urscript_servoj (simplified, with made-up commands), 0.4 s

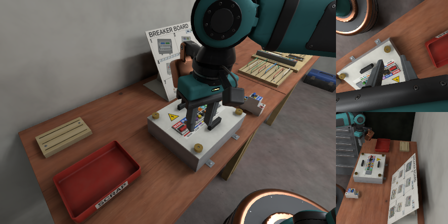R joints -10 -11 101 0 90 49, 535 84 186, 0 0 -100, 63 78 0, 38. Base. Camera 488 373 460, 31 -69 -66, -90 -43 3
servoj([-0.1743, -0.1911, 1.7689, 0.0033, 1.5630, 0.8552])
rq_move(167)
set_base([0.000, 0.000, 0.0000])

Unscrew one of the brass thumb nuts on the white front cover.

servoj([-0.1609, -0.2075, 1.8631, 0.0005, 1.4828, 1.7859])
rq_move(168)
